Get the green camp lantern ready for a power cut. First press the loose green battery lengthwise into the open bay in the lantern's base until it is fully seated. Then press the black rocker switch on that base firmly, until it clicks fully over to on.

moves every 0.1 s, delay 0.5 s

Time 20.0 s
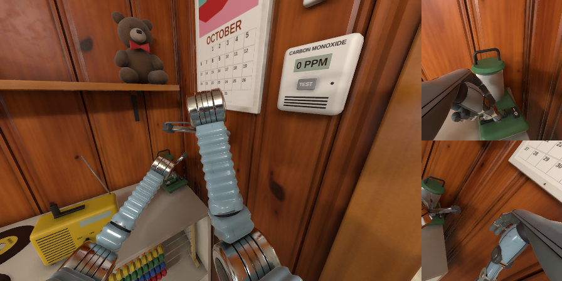C519 R496555364500600500516500599108t516523626i525655627m507655627r489656622l472656603e511573295 L447601411539585535569498428005t517431629i516391628m506429579r491437571l479440562e428594304

hold
hold
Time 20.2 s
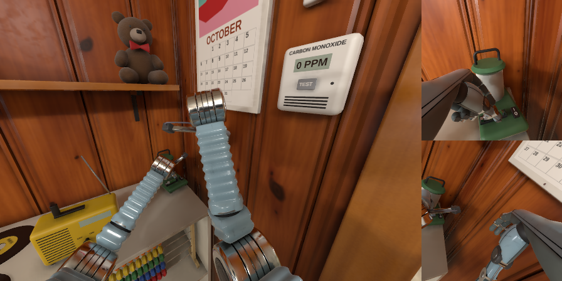C519 R496555364500600500516500599108t516523626i525655627m507655627r489656622l472656603e511573295 L447601411539585535569498428005t517431629i516391628m506429579r491437571l479440562e428594304

hold
hold
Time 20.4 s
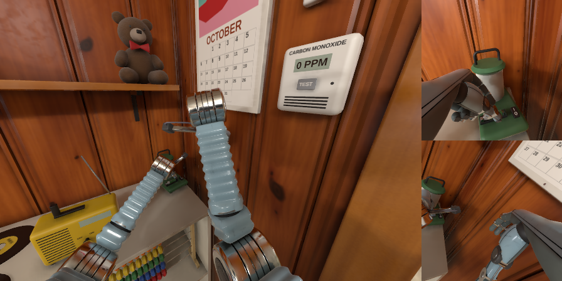C519 R496555364500600500516500599108t516523626i525655627m507655627r489656622l472656603e511573295 L447601411539585535569498428005t517431629i516391628m506429579r491437571l479440562e428595304

hold
hold
